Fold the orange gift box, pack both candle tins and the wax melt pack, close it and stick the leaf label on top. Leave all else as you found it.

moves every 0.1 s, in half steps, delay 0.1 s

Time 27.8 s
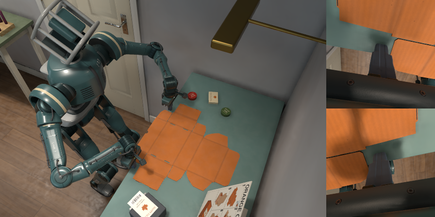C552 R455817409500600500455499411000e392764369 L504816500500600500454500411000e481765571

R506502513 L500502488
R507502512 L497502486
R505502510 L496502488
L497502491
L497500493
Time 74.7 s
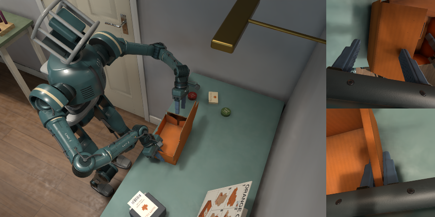C552 R492814415547585479460499408010e415750375 L517790475498589455459458419077e487761564

hold
hold
hold
hold
L494514484
L487524468500500500503
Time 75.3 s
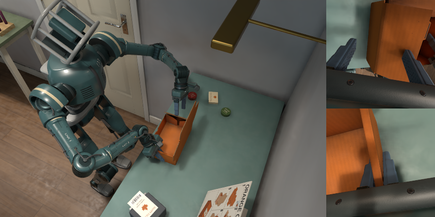C552 R492814415547585479460499408010e415750375 L517791474498589455459458419080e487762563

L485528464
L487526468
L488530471
L491534477503500499489
L495538485508498498500
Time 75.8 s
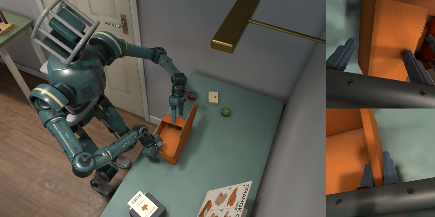C552 R492814415547585479460499408010e415750375 L513798467498589455458458419083e487766558

L498540492516496494484
L501540498522496488500
L502536504527494484493
L503530507527492480500
L506526509523492475489
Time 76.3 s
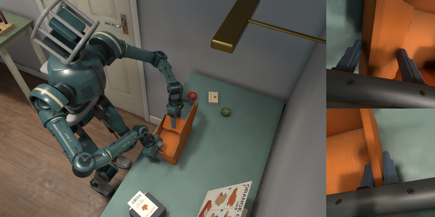C552 R492814415547585479460499408010e415750375 L513807466509595472459478411058e488768551

L514520504516494468500
L523512501508494462488
L530506498500494462500e500502504
L533504497494496465489e498500511
L525502502493498477500
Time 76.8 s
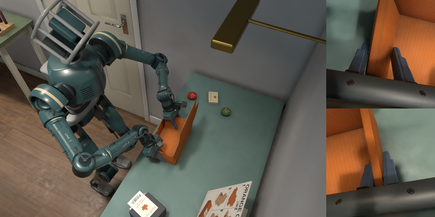C552 R492814415547585479460499408010e415750375 L517810467541590482461499408034e487769550

L512502508498500489490
L508504510500500496486
L509504513500498496490
L508506510502498497490
L507506507504500498490
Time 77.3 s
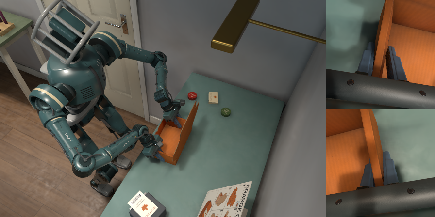C552 R492814415547585478460499408010e415750375 L519810468549585478462498408019e486769553

L507506507503500499490
L506508506504498500492
L505508503504498500493
L503508502503500499494
L503508499503500499495
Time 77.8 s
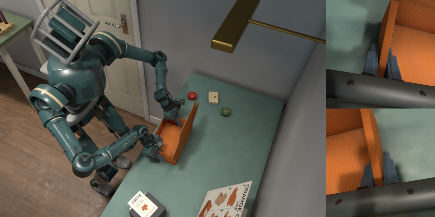C552 R492814415547586478460499409010e415750375 L520810469549585479462499407009e486769554

L503508499502500501495
hold
L503510499499500502508
L502516501
L502524501
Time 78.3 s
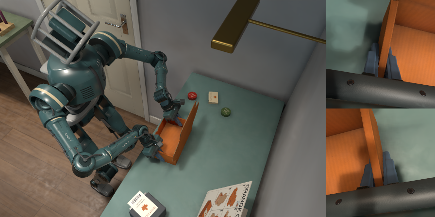C552 R492814415547586478460499409010e415750375 L520810469550584479462500407010e486769554

L501530503
R500524500 L500532504
hold
L501522503
L501520503
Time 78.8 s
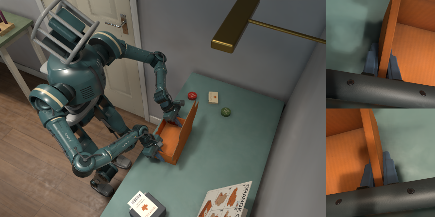C552 R492814415547586479460499409010e415750375 L520813469549585480462500407010e486770554

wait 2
R499512502 L501510503
R501500503499500497520 L501502503502500501520
R501498503 L501500503
hold
L500500500
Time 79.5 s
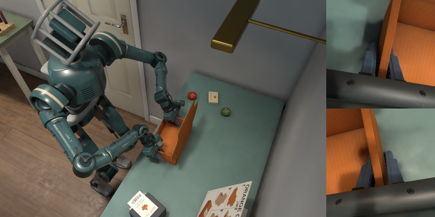C552 R492813415547585478460499409028e415750375 L520812469549585480462500407023e486770554

hold
hold
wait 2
R500498500 L500496500
R499468502e500480493 L500466500
R499436502502500501500e502462489 L499434502502500504500
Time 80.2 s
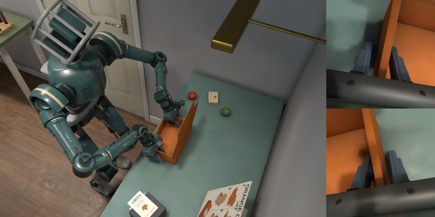C552 R492811415548585478460500408030e415749374 L520809469549585480462500407029e487768554

R496428502506498513500 L491424503508500517500
R490438508512498526500 L483434508514502533500
R488444511517500537500 L481444511517502540500
R482450510517498540500 L482452517517500540503
R470460488514498530500 L489468528512498526500
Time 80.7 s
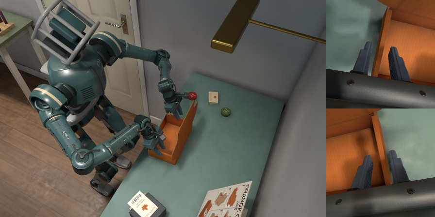C552 R489794417525596489461500408030e418738374 L516792472523597491462500408032e492760547

R455472462507498519500 L500484540506498513512
R446480439 L510494551502496504500
R440486426500500500503e423488450 L515500555500496500518
R440488419499502497500e411488450 L515502555499496497500
R443490426498500496500e417486459 L515502555498496496522
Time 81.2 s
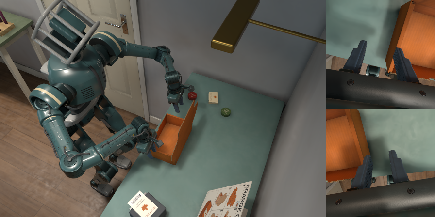C552 R476788403518598492461500408033e402735364 L517789483518598493464500407057e491757558

R465494454498500499500e449494477 L517502556498496496500e486488555
R488496485 L517500556499496497521
R500500500 L519502555499496497500
L520506553499494497520
L537506550499492497500
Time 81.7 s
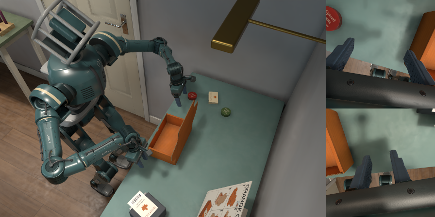C552 R470787395519598492461500408033e395734361 L523790500522597492469500405097e486754572

L555510547500492500512
L576514544502490501500
L591516539502488501500
L601518536501488503500
L602518537501488503500
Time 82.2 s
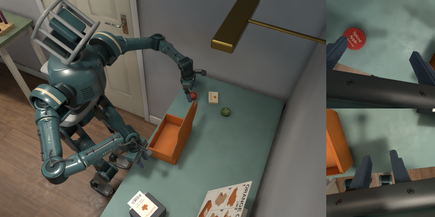C552 R470787395519598492461500408033e395734361 L544793512521598495478500402109e487753572

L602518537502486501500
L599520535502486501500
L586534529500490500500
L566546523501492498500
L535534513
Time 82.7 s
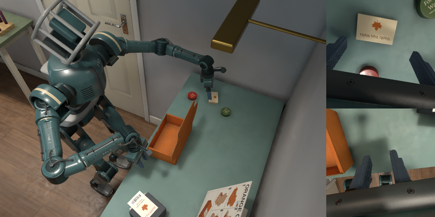C552 R470787395519598492461500408033e395734361 L567801521520598497489500401109e492753560

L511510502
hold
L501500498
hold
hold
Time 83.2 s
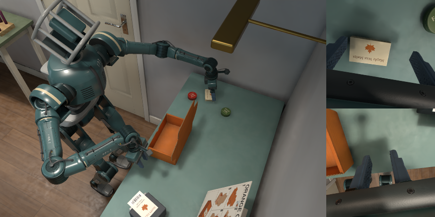C552 R470787395519598492461500408033e395734361 L569803521521598498489500401109e492754558

hold
L480500520500496500500
L460500541500492500500
L452500552500490500500e468496572
L455502547499492502500e471490564
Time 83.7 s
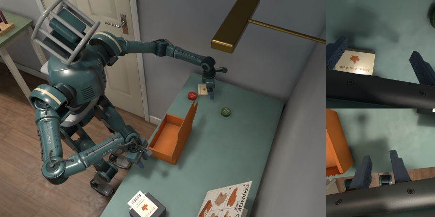C552 R470787395519598492461500408033e395734361 L564803527521598499493500400109e488754569

L473502528499494502500
hold
L500500500
L500500500
L497500505
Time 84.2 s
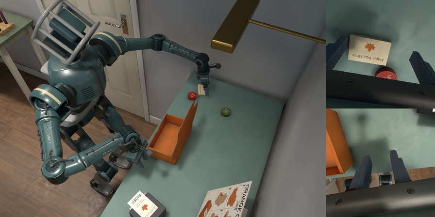C552 R470787395519598492461500408033e395734361 L559803532521598499497500400109e486753574

L483500520500498500500
L470498533500496500500
L476498527
hold
hold
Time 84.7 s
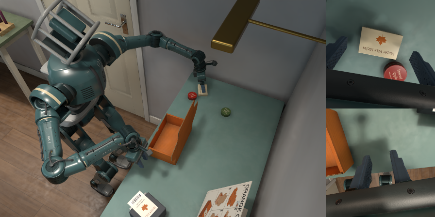C552 R470787395519598492461500408033e395734361 L554802537521598500498500400109e482751580

hold
L500528500
L501554498
L501560498
L500548500
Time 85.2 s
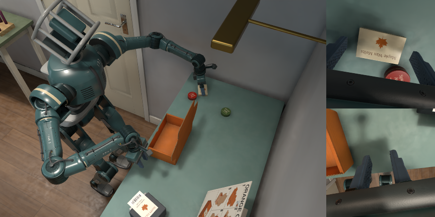C552 R470787395519598492461500408033e395734361 L554811537521598500498500400109e482754579

L498526499
hold
hold
L500500500500500500497
L502500501500500500497
L502500501500500500497
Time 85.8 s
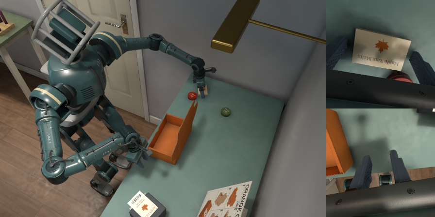C552 R470787395519598492461500408033e395734361 L554815537521598500498500400106e481756578

L500498500500500500497
L500498500500500500497
L500500500500500500497
L500500500500500500497
L500500500500500500497
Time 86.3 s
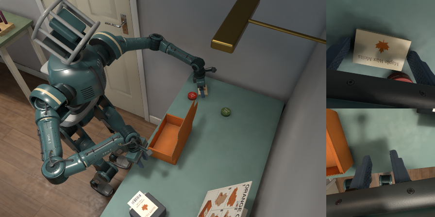C552 R470787395519598492461500408033e395734361 L554815537521598500498500400098e481756578

L500500500500500500497
L500500500500500500497
L500500500500500500497
L500500500500500500497
L500500500500500500497
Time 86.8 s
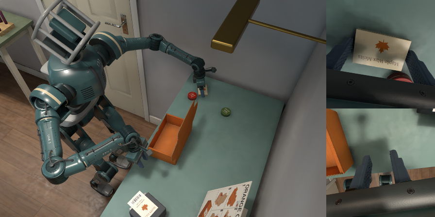C552 R470787395519598492461500408033e395734361 L554814537521598500498500400091e481756578

L500500500500500500497
L500500500500500500497
L500500500500500500497
L500500500500500500497
L500500500500500500497
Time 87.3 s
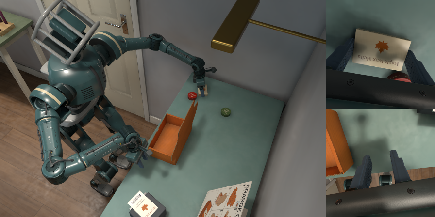C552 R470787395519598492461500408033e395734361 L554814537521598500498500400084e481756578

L500500500500500500497
L500500500500500500497
L500494500500500500497
L500454500500500500497
L500412500500500500497
L498394499500500500497
L495402490500500500497
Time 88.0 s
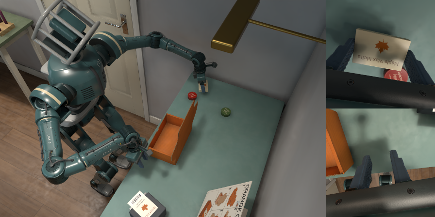C552 R470787395519598492461500408033e395734361 L554799537521598500498500400084e482751580

L483432463500504500497
L470464436500508500497
L461486416500510500497e515504476
L456498405498510499497
L454500402499510497497
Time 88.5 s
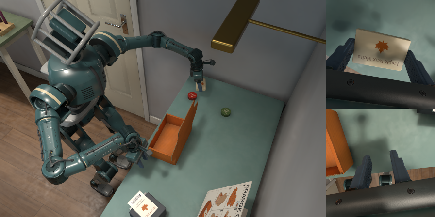C552 R470787395519598492461500408033e395734361 L546789519521598498492500400084e486750575

L454502402501512498497
L454502402500512500497
L454502402498512499497
L454500402498512499497
L454500402498512499497
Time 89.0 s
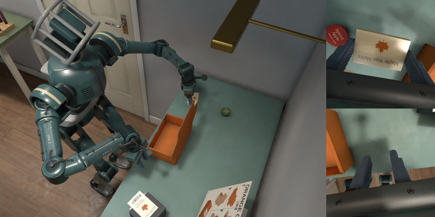C552 R470787395519598492461500408033e395734361 L532790489522597495479500402084e491756560

L454502402498512499497
L454500402498512499497e514506426
L454500402500510500497
L454502402500510500497
L453502403498512499500
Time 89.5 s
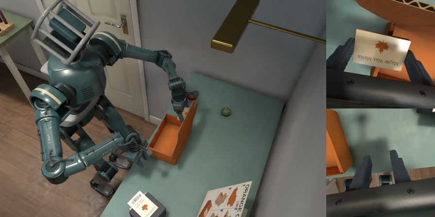C552 R470787395519598492461500408033e395734361 L519791462522597493469500405084e494759538

L454500404498512499497
L454500402498512499497
L457502408499512497497
L472500444499508497497
L490498482500502500497
